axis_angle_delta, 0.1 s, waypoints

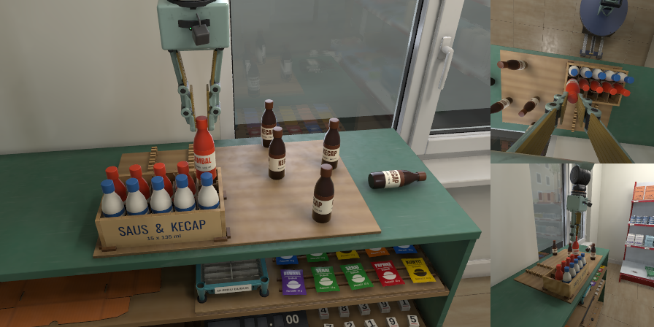R 684 -236 266, 9 1 -100, 0 100 2, 23. Base. Camera -77 -256 647, 83 -7 -55, -10 -99 -2

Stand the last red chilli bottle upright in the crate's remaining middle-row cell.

position: 0.0 0.0 -1.0; gripper: 1.4
base: 0.0 0.0 0.0
